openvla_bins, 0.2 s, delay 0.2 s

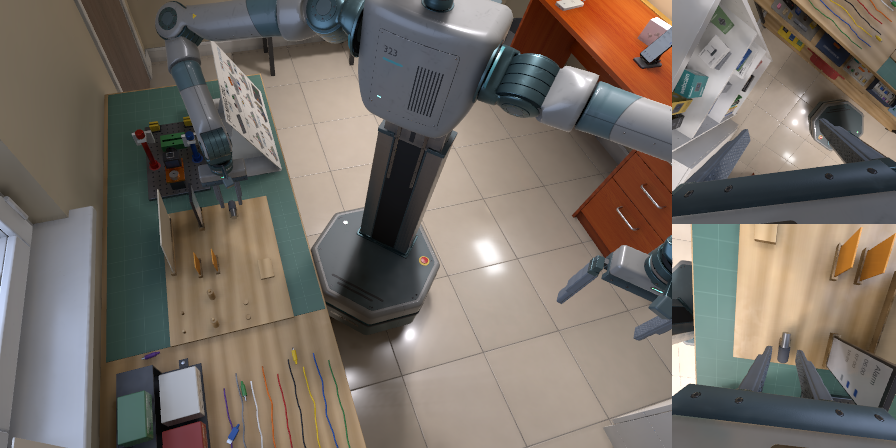R -330 -71 1330, -5 54 84, -96 20 -19, 44. L 483 163 770, -5 54 84, -87 -43 23, 128. Base. Camera 1928, 5 -54 -84

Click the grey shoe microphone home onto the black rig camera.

127 132 134 128 128 128 87 128 128 128 128 128 128 255 128 128 128
